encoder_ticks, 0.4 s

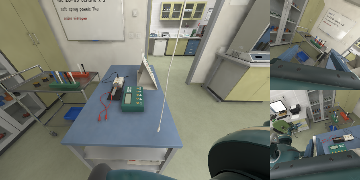R joints -45 133 112 75 -44 95 -9, 366 -179 620, 28 77 -58, 94 -34 -1, 11. L joints -26 15 66 144 -109 54 1, 323 462 241, 99 11 -7, 13 -94 31, 110. Torso joints 390. Base. Head -18 36. Camera 112 -27 484, 77 -25 -59, -31 -95 0
1540,3557,3324,2898,1546,3126,1943,11,1756,2223,2800,3684,805,2657,2063,110,390,0,0,2048,1842,2458

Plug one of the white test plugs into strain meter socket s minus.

1541,3557,3324,2898,1546,3126,1943,0,1756,2223,2800,3684,805,2657,2063,110,390,0,0,2048,1842,2458
